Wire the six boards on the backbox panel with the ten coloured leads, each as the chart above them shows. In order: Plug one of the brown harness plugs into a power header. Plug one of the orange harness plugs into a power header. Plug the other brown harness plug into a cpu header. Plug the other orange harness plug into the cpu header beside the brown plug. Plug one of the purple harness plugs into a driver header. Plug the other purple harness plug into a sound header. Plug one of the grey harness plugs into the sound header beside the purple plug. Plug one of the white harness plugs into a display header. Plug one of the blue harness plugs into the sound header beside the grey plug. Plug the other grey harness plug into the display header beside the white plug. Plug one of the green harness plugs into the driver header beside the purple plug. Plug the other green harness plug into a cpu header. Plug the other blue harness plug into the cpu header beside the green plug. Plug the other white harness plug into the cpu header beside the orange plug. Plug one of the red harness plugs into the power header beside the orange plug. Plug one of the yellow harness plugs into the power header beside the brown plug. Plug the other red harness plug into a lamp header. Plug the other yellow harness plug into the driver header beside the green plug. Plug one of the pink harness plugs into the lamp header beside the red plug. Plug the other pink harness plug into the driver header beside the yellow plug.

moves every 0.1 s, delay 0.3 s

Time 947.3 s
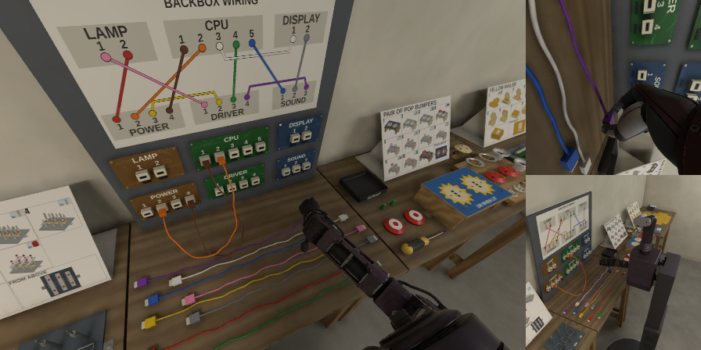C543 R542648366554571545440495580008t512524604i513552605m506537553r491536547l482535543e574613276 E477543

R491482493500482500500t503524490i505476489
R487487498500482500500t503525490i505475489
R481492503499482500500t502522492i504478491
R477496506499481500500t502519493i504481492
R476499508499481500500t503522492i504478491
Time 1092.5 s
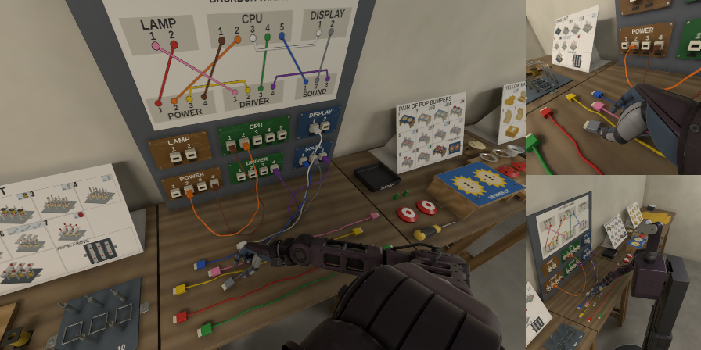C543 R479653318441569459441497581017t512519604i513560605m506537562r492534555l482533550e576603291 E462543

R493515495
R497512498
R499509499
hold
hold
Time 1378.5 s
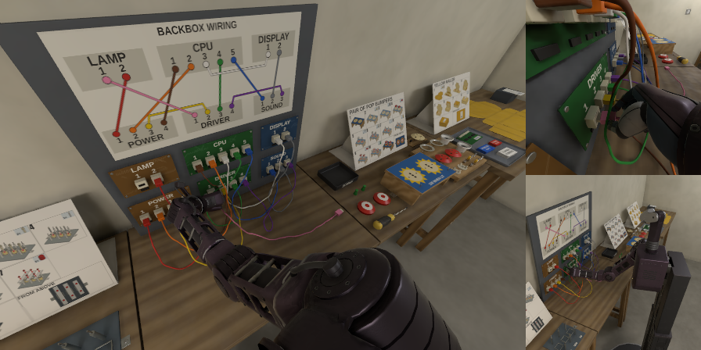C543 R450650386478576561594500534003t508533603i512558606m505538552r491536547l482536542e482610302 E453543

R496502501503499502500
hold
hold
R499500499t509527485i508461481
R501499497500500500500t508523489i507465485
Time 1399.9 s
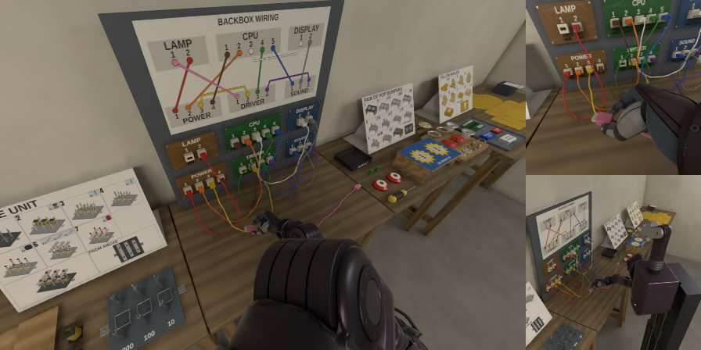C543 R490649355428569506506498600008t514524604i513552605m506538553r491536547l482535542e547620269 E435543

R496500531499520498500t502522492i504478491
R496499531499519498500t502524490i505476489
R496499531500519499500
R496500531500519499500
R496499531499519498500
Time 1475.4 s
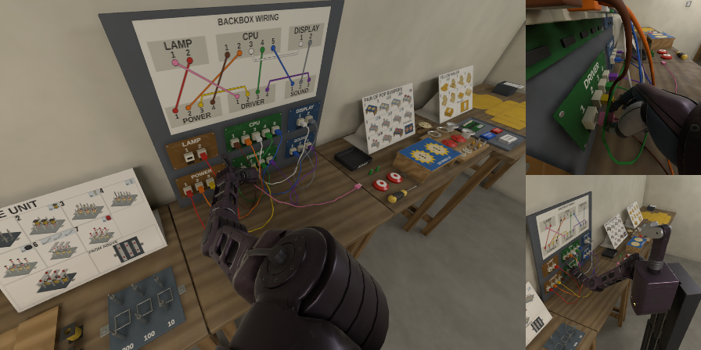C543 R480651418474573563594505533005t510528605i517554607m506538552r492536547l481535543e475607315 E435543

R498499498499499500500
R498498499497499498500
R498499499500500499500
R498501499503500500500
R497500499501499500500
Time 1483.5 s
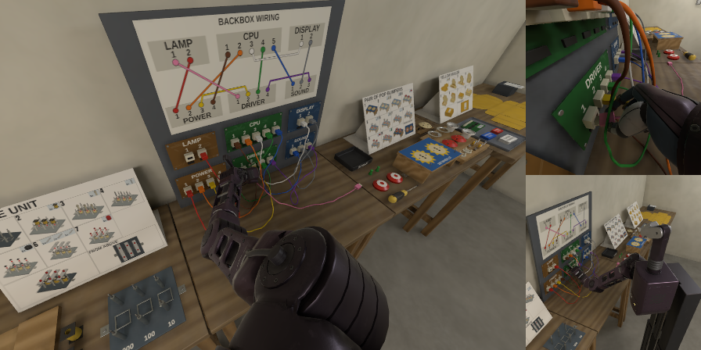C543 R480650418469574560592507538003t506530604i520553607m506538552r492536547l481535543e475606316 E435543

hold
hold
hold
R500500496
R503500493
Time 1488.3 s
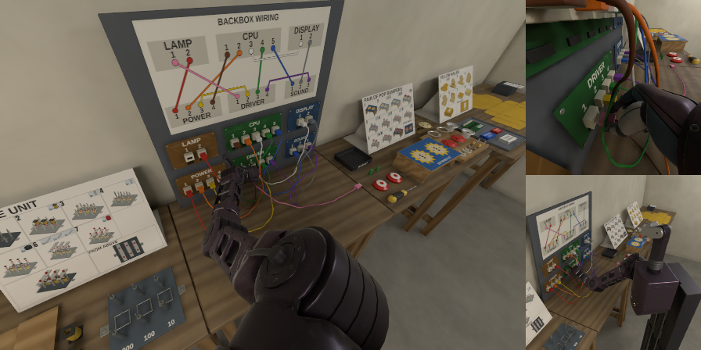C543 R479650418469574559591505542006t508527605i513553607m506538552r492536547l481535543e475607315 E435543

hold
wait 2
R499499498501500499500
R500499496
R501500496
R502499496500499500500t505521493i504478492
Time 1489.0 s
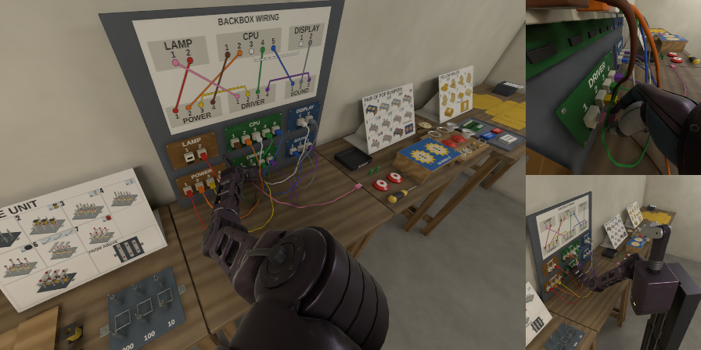C543 R480650418469574559591504542006t508527605i513553607m506538552r492536547l481535543e475607315 E435543

R503498496500499501500t505515496i503484495
R503499497499499501500t504513497i501485496
R502499498m500500501
Rt504514496
hold
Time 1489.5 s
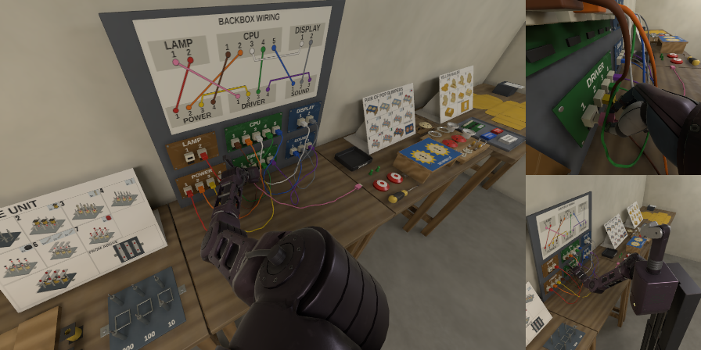C543 R481650417468574559590504543006t509527605i515553607m506538552r492536547l481535543e475608313 E435543

hold
hold
hold
hold
hold
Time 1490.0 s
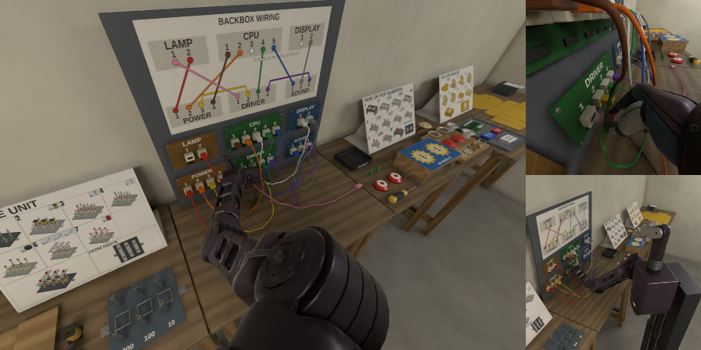C543 R481650417468575558590505543007t510526606i512553607m506538553r492536547l481535543e475608313 E435543

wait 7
R500499499500499500500t504516496i503484495
R500499500500498500500
R500499501
R499499501i502484495
R499498501
R499498501
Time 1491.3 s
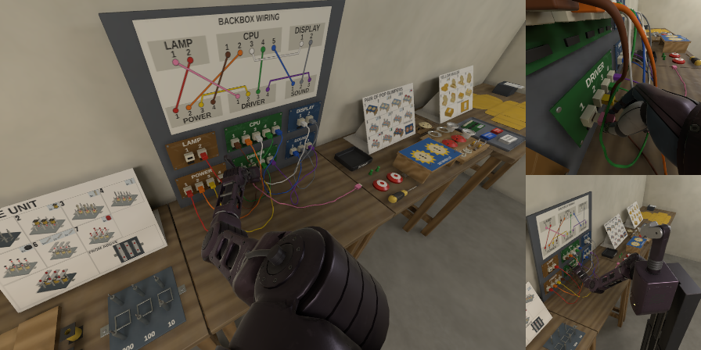C543 R481650417467575558589505545007t511526606i514553607m506538553r492536547l481535543e476608313 E435543

R499498502499500500500
R498498502
R498500501501500501500t504519494i502482494
R499501500503500502500t505521493i503479492
R498501500t505523492i503477491
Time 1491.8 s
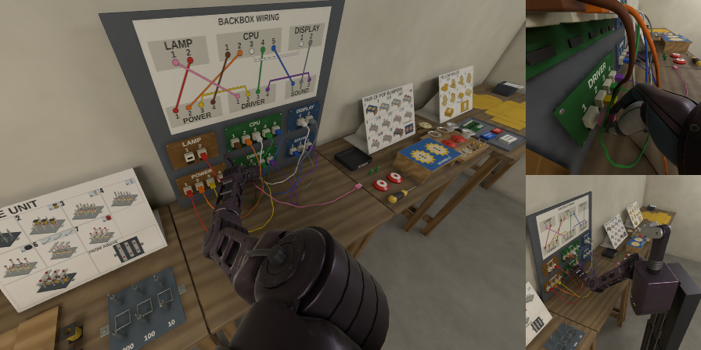C543 R480650418467575557589505545007t509526606i514553607m506538553r492536547l481535543e476607315 E435543

R498499501499500500500t506524491i503475490
Rt506526490i501474488m500500499
Ri500473488
R497500500
Rt508526490
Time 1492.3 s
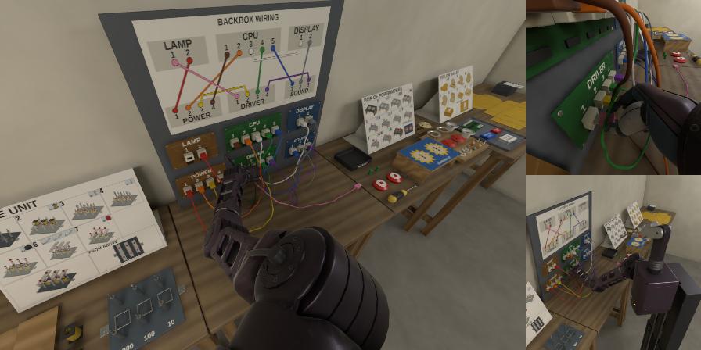C543 R480650419466575558589506545005t507528605i513553607m506538553r492536547l481535543e476607315 E435543

hold
R497500500
hold
R496500499
R495500499501500499500
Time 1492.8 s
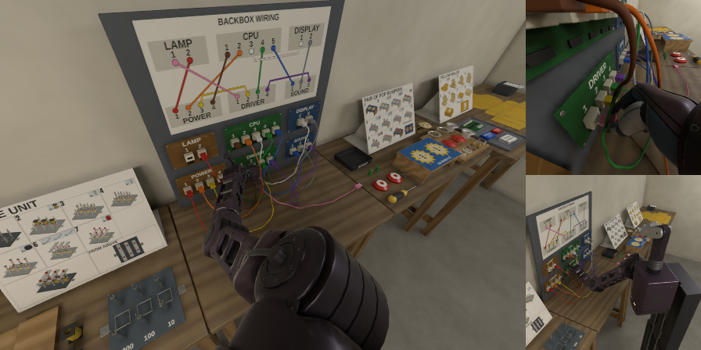C543 R480650419467575558589506544005t507528605i514553607m506538552r492536547l481535543e476607315 E435543

hold
hold
hold
hold
hold
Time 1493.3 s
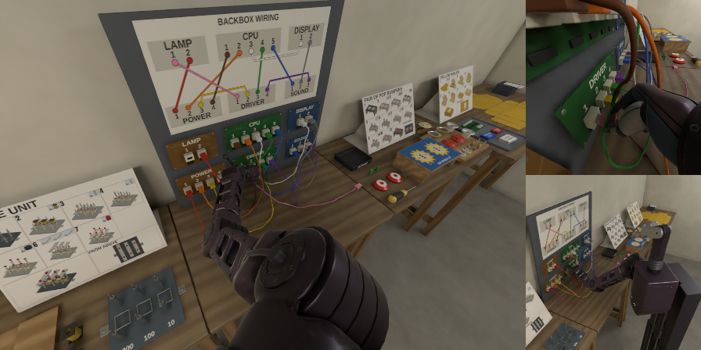C543 R480650419468574558590505544005t507528605i514553607m506538552r492536547l481535543e476607315 E435543

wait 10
R497500499
R498500498t508525491i504474489
R499501498
R500500498
Rt507524491i505475490
R501500499t506521493i504477492
R501500499t506516496i503483495
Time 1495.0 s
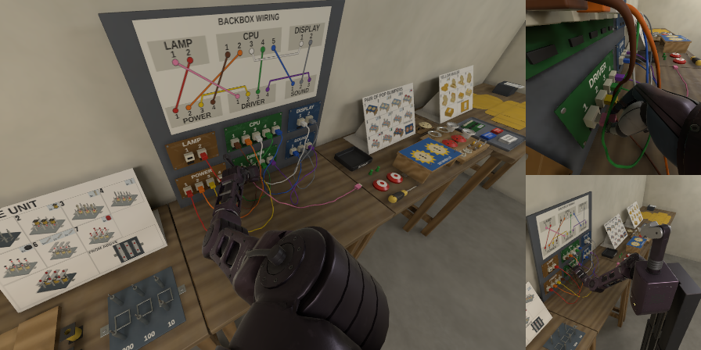C543 R480650418467574558590505544006t508527605i512553607m506538552r492536547l481535543e476607314 E435543

Rt505514496i502485495
Rm499500501
R499499499
hold
R499499500
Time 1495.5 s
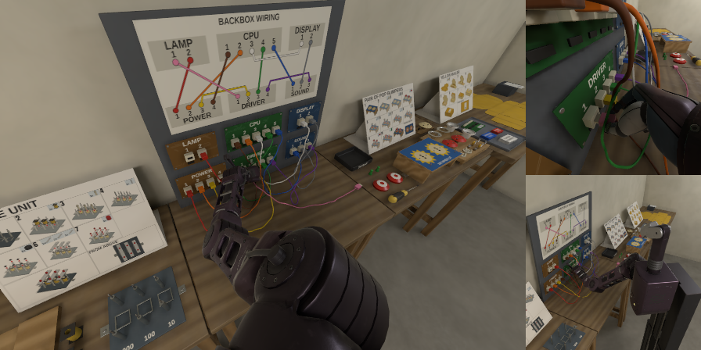C543 R480650418467574558589505544007t508526606i513553607m506538552r492536547l481535543e476608314 E435543

hold
Rt505516496i503484496
Rt505518495i503482495
Rt505520494i503480493
Rt505521493i503478492
Rt506523492i504477491
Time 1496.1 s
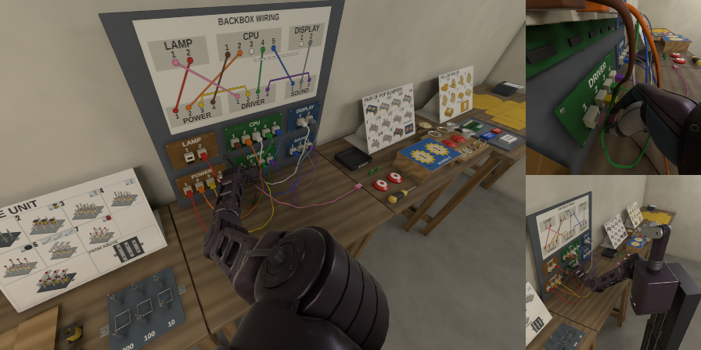C543 R480650418467574558589505544007t509526605i513553607m505538553r492536547l481535543e476607315 E435543

Rt506524491i504476490
R500500498
R500500496500501499500t506523492i500476490
R500499495501503498500t506517495i498482494m500500499
R500498496502503498500t507513497i498487496
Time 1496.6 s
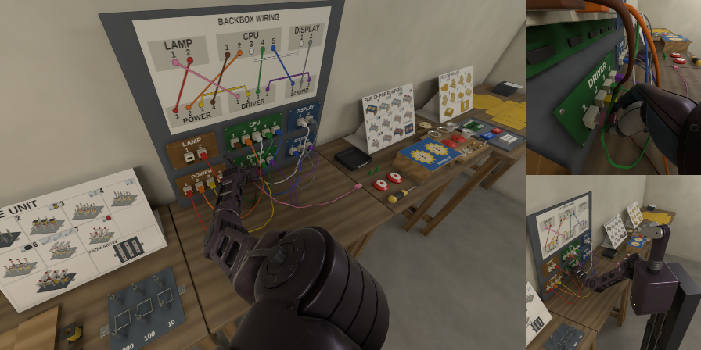C543 R480650418467574558589505544005t507528605i517552607m505538553r492536547l481535543e476608314 E435543

R500499497501503499500m501500500
R501500497500503499500l501499500
Rm500499501r500500501
hold
hold
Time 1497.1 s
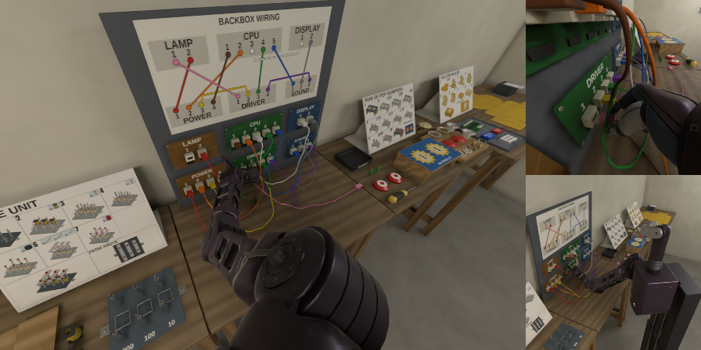C543 R480650417472574561592502540007t509527605i514554607m505538553r492536547l481535543e475608313 E435543

hold
hold
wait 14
R503499493t504515496i501484495
R507498487r500500499
R510498483
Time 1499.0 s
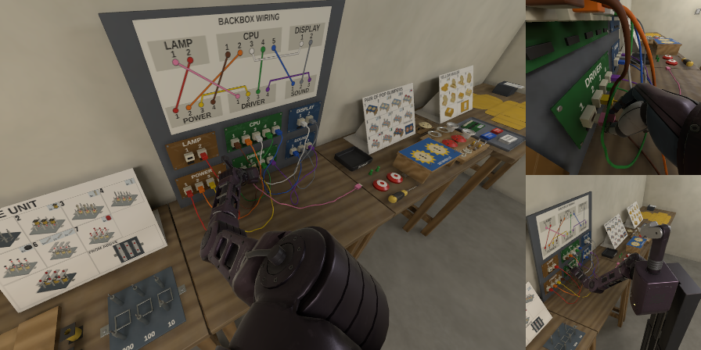C543 R480650417473575561592501539006t509526606i514553607m505537553r492536548l482534543e475608313 E435543

R511497482
R510497481
R506497481
R497496484
R488494486
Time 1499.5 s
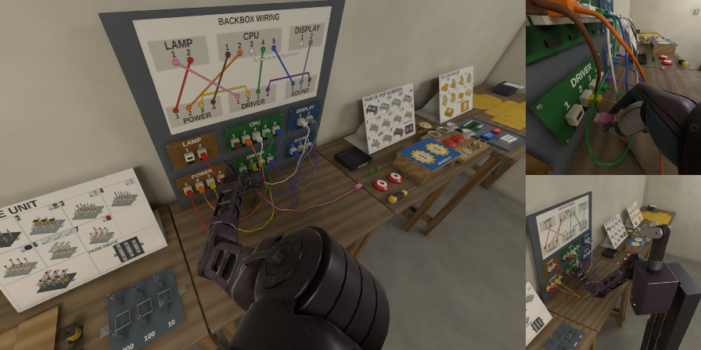C543 R485650409473575561592502540007t510526606i513553607m505537553r492536547l482534543e473613305 E435543

R482494489
R480494491
R482495493
R486496494
R492498496
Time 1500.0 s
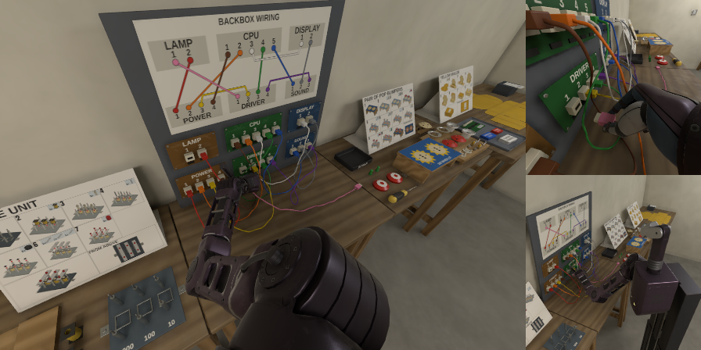C543 R479647402473575561592502539007t510526606i513553607m505537553r492536547l482534543e468613298 E435543

hold
hold
R500499499
hold
hold
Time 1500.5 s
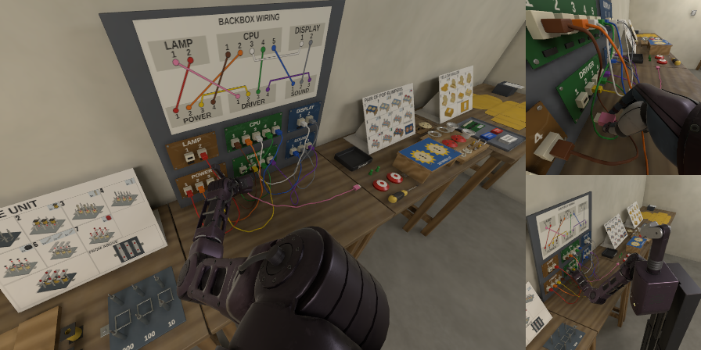C543 R475647401473575561592501539007t510526606i513553607m505537553r492536547l482534543e466612297 E435543

R497495500
R493492501
R491492505
R490494508500499501500
R491497512
R492499513
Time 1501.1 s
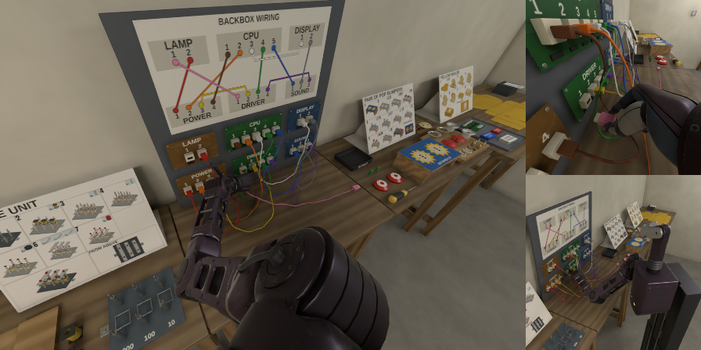C543 R472644403472575561592502540007t510526606i513553607m505537553r492536547l482534543e465610298 E435543

R495503510
R498507505
R500509503
R502510502
R505509503
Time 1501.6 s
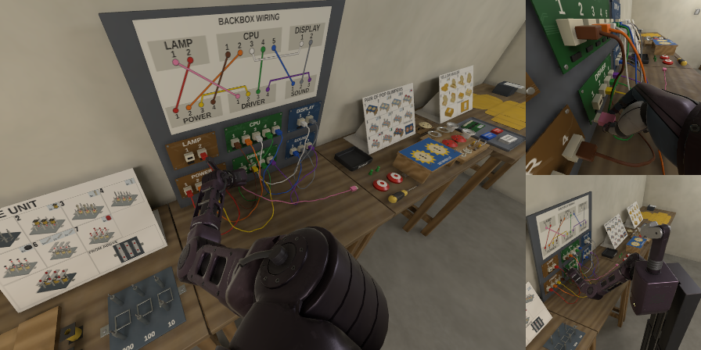C543 R469645408472574560592502540007t510526606i513553607m505537553r492536547l482534543e466608304 E435543

R508508504
R509506505
R510504506
R511502506
R512500505
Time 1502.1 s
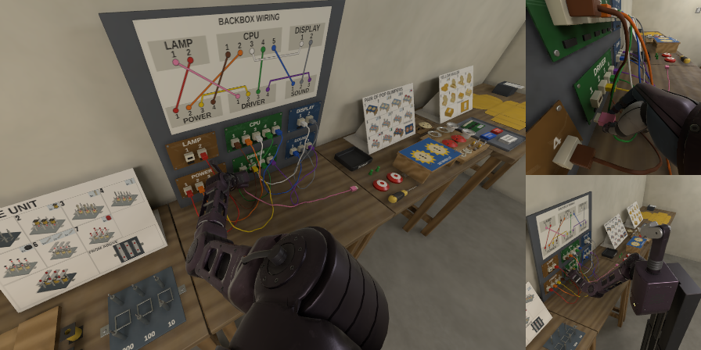C543 R472650411472574561592502540007t510526606i513553607m505537553r492536547l482534543e470608307 E435543

R512498505
R511498505
R510498505
R508498504
R506498502
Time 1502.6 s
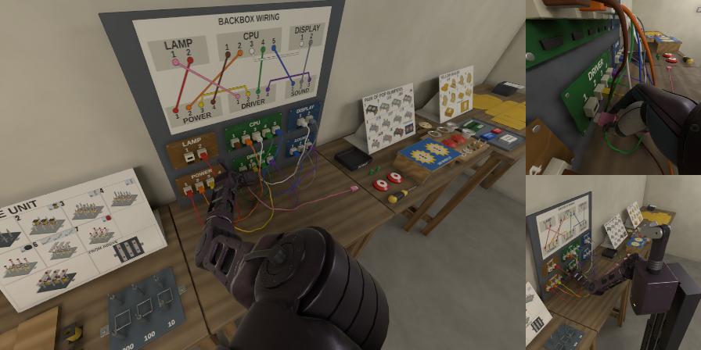C543 R478651414471574561592502540007t510526606i513553607m505537553r492536547l482534543e473608311 E435543

R505498501
R503498500
hold
hold
hold
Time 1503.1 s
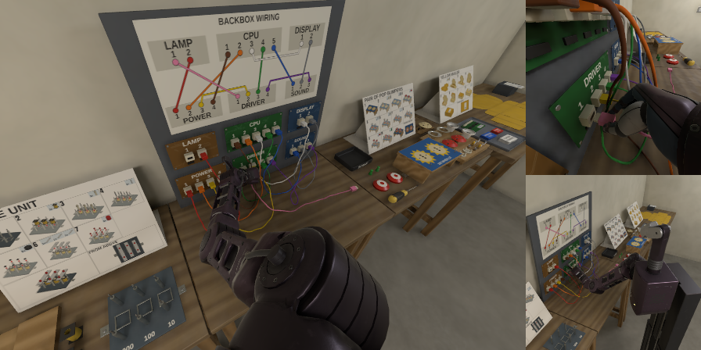C543 R481650416471574561591502540007t510526606i513553607m505537553r492536547l482534543e475608312 E435543

hold
R499499499t503517495i502483494m500501499l500501500
R499499500500500499500
R499498502
R498499502i503483495
R498499501
R499499501
R499498501499500500500
